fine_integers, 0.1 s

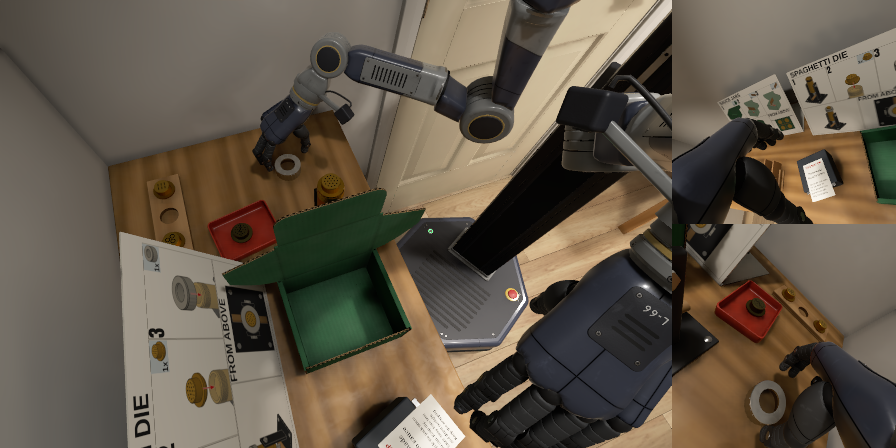R 342 -478 57, 0 0 -100, 95 -31 0, 72, tips 15 3 124, 24 90 125, 6 90 126, -10 40 66, -22 39 60. L 503 4 387, 0 0 -100, -100 0 0, 96, tips 15 12 123, 21 -106 124, 4 -106 125, -13 -107 122, -28 -104 102. Base. Camera 641 -93 716, -35 -27 -90, -68 74 4
34157,-47826,5712,25408,18456,60,7174,1520,338,12425,2409,9034,12540,583,8991,12553,-1007,3974,6574,-2164,3931,5961,50338,351,38720,-22210,22218,47,9600,1507,1201,12308,2109,-10566,12423,401,-10620,12530,-1253,-10690,12154,-2813,-10438,10222,0,0,0

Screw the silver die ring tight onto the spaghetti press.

34057,-47848,3420,25401,18459,67,7079,1522,582,12425,2408,8843,12539,581,8800,12554,-1010,3976,6573,-2118,3933,5923,50325,329,38729,-22214,22219,56,9600,1507,1201,12308,2109,-10566,12423,401,-10620,12530,-1253,-10690,12154,-2813,-10437,10222,-11,-1,-1
